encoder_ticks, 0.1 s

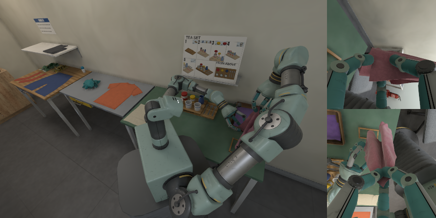R joints 128 0 -105 46 -97 140 -24, 501 4 394, -15 6 -99, -94 -33 12, 0, tips 0 -4 148, 8 3 148, -4 8 148. L joints 96 53 -103 110 -47 28 -39, 517 68 194, 22 -89 -41, 47 -27 84, 33, tips 0 24 147, 21 -12 146, -21 -12 146. Torso joints 273. Base. Camera -11 -360 892, 15 74 -66, 95 -30 -13
3504,2045,849,2571,943,3644,1775,0,0,-4,148,8,3,148,-4,8,148,3138,2646,878,3294,1510,2365,1601,33,0,24,147,21,-12,146,-21,-12,146,273,0,0,2048

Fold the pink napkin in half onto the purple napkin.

3504,2045,849,2571,943,3644,1775,6,0,11,140,-11,-6,137,9,-5,136,3138,2646,878,3294,1510,2366,1601,24,0,19,147,17,-10,146,-17,-10,146,273,0,0,2048
